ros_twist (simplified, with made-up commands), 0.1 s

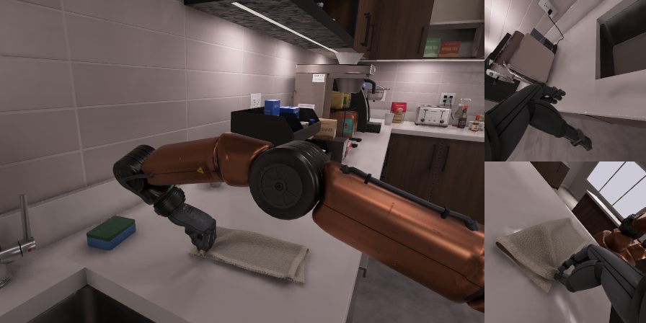R 340 -592 24, -9 -15 -98, -88 48 1, 0, tips 14 33 103, 15 47 104, 6 37 55, -8 36 48. L 537 51 121, 0 0 -100, -100 0 0, 81, tips 13 10 103, 18 -89 104, 3 -89 105, -11 -90 102. Camera 417 -61 372, -28 -92 -28, -96 28 3

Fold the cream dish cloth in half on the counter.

right_twist: {linear: {x: 0.000, y: 0.000, z: 0.000}, angular: {x: 0.00, y: 0.00, z: 0.00}}
right_gripper: {position: 0.013}
right_thumb: {thumb_x: -0.003, thumb_y: -0.050, thumb_z: 0.007}
right_index: {index_x: -0.006, index_y: 0.049, index_z: 0.006}
right_middle: {middle_x: 0.004, middle_y: 0.000, middle_z: 0.013}
right_ring: {ring_x: 0.000, ring_y: 0.000, ring_z: 0.000}
left_twist: {linear: {x: 0.000, y: 0.000, z: 0.000}, angular: {x: 0.00, y: 0.00, z: 0.00}}
left_gripper: {position: 0.081}
left_thumb: {thumb_x: 0.000, thumb_y: 0.000, thumb_z: 0.000}
left_index: {index_x: 0.000, index_y: 0.000, index_z: 0.000}
left_middle: {middle_x: 0.000, middle_y: 0.000, middle_z: 0.000}
left_ring: {ring_x: 0.000, ring_y: 0.000, ring_z: 0.000}
